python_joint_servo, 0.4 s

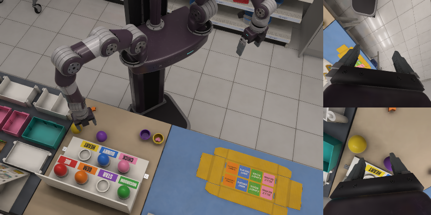R joints 79 58 14 109 -51 0 -21, 121 -510 74, 0 1 -100, 12 99 1, 70. L joints 15 0 2 126 0 52 -15, 324 256 424, 0 0 -100, 0 100 0, 94. Torso joints 846. Base. Camera 850 -556 1405, -41 28 -87, 52 85 3
right.servo_j([1.383, 1.016, 0.241, 1.894, -0.894, 0.000, -0.371])
right.gripper.move(0.070)
left.servo_j([0.255, -0.007, 0.029, 2.206, 0.002, 0.913, -0.256])
left.gripper.move(0.094)
torso.move(0.846)
base.move(0.000, 0.000, 0.000)

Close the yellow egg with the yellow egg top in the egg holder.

right.servo_j([1.452, 1.259, -0.139, 2.015, -0.858, 0.011, -0.475])
left.servo_j([0.254, 0.012, 0.060, 2.230, 0.001, 0.841, -0.254])
torso.move(0.864)
